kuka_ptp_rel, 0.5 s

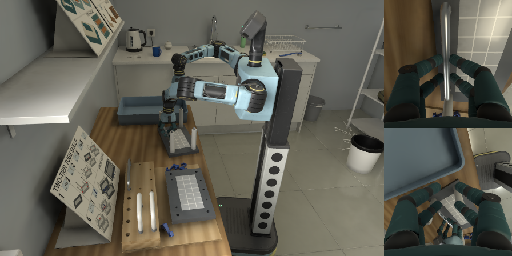R joints 105 61 -105 112 -84 85 60, 445 -253 200, 0 0 -100, -98 18 0, 22, tips 18 -19 131, 19 19 131, -19 19 131, -19 -19 131. L joints 98 1 -123 76 -77 60 -88, 483 -22 68, 6 2 -100, -93 -36 -7, 7, tips 19 8 130, 19 -14 131, -19 -14 130, -19 10 131. Torso joints 722. Base. Camera 247 1302 859, 6 -87 -49, -100 -9 2

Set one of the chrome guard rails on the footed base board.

R: GRIP(21.9)
L: PTP_REL {A1 -0.10, A2 -0.01, A3 -0.05, A4 -0.07, A5 -0.05, A6 -0.07, A7 -0.03}
L: GRIP(18.1)
L: SET_thumb({thumb_x -0.3, thumb_y 11.6, thumb_z 2.3})
L: SET_index({index_x 0.0, index_y -11.4, index_z 3.2})
L: SET_middle({middle_x 0.0, middle_y -12.2, middle_z 2.4})
L: SET_ring({ring_x 0.0, ring_y 13.2, ring_z 2.2})
